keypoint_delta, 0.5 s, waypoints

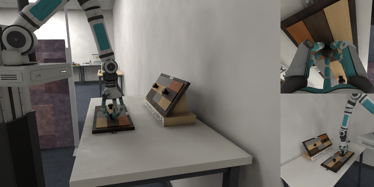R -155 313 958, 0 100 0, -43 0 90, 38, tips 0 -27 147, 26 -8 147, 15 22 146, -15 22 146, -25 -8 147. Base. Camera 364, 0 21 98, 100 2 0

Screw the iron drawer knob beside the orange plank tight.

R499500499525500549478500453t500506500i494501500m498496500r502496500l505502500 B500500500
